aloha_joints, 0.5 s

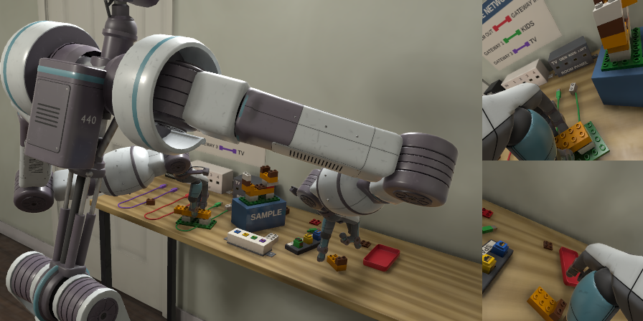R joints 78 71 -99 121 19 -67 98, 569 -370 843, 4 -4 -100, 91 -40 5, 84, tips 21 -13 152, 22 129 153, 8 54 93. L joints 25 34 -38 125 0 -91 63, 539 146 833, 2 -2 -100, -95 -30 -1, 26, tips 22 -35 153, 30 -81 154, 6 -81 154. Torso joints 530. Base. Camera -745 -894 1547, 79 53 -31, 57 -82 5
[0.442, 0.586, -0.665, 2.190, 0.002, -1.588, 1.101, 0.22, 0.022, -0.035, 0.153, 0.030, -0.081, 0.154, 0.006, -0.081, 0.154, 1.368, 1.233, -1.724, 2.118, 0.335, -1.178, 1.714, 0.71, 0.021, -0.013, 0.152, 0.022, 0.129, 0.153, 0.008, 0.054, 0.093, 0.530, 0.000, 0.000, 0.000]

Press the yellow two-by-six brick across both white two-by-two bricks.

[0.407, 0.609, -0.665, 2.172, -0.011, -1.489, 1.139, 0.09, 0.025, -0.066, 0.142, 0.030, -0.061, 0.147, 0.007, -0.071, 0.150, 1.372, 1.231, -1.721, 2.117, 0.340, -1.180, 1.710, 0.71, 0.021, -0.013, 0.152, 0.022, 0.128, 0.153, 0.008, 0.054, 0.094, 0.529, 0.000, 0.000, 0.000]
